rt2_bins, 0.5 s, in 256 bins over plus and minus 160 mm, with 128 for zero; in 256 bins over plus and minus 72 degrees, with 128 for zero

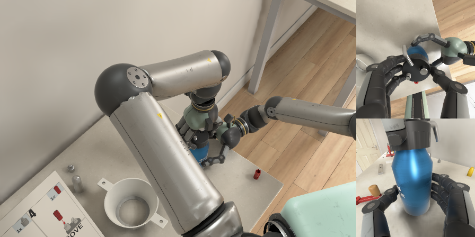R 529 125 53, -28 95 -9, 96 28 0, 62, tips 0 -42 144, 23 38 146, 0 38 146, -23 38 146. L 524 134 152, 0 -1 -100, 11 -99 1, 57, tips 0 39 145, 23 -29 147, 0 -36 146, -23 -25 146. Base. Camera -87 417 1139, 56 -20 -80, -28 -96 4

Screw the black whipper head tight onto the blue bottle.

0 128 128 128 128 128 128 158 128 128 128 128 128 128 128 128 128 128 128 128 128 128 128 128 128 128 101 128 137 128 128 116 128 128 120 128 128 111 128 128 128 128
